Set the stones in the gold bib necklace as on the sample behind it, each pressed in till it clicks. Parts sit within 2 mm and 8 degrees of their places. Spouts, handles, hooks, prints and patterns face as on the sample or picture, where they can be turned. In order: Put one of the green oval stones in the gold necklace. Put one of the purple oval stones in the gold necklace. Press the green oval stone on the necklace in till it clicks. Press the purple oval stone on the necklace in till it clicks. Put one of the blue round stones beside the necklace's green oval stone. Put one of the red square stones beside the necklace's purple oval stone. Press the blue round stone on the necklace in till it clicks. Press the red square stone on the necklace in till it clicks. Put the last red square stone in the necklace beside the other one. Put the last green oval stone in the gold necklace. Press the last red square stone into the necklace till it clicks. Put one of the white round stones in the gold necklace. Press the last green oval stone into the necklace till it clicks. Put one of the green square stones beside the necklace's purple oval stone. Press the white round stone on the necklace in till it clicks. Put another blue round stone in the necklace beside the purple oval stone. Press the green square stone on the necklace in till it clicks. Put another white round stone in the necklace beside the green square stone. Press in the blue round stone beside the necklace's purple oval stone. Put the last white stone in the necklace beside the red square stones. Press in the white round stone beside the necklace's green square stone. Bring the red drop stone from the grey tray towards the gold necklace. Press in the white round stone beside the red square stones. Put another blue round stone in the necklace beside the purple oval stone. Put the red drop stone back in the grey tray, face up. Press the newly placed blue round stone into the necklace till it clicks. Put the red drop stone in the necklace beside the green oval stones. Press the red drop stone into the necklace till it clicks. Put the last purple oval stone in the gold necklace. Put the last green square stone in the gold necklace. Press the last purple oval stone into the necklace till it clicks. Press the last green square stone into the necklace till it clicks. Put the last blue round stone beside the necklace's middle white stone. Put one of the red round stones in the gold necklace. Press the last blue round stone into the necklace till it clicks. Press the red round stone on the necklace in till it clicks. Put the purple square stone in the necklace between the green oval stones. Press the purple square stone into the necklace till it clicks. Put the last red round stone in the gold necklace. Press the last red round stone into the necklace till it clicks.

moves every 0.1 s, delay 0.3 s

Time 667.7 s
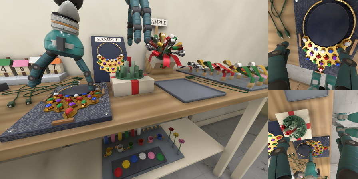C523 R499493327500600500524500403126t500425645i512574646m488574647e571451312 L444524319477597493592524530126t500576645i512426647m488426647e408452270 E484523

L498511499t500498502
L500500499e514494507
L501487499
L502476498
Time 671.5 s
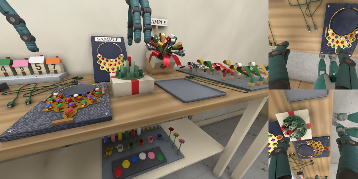C523 R499493327500600500524500403126t500425645i512574646m488574647e571451311 L420494304487599496595513530126t500575645i512426647m488426647e385437245 E484523

hold
hold
hold
hold
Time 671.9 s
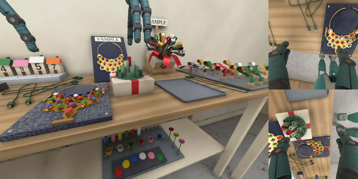C523 R499493327500600500524500403126t500425645i512574646m488574647e571451311 L420494304487599496594513530126t500575645i512426647m488426647e385437246 E484523

done
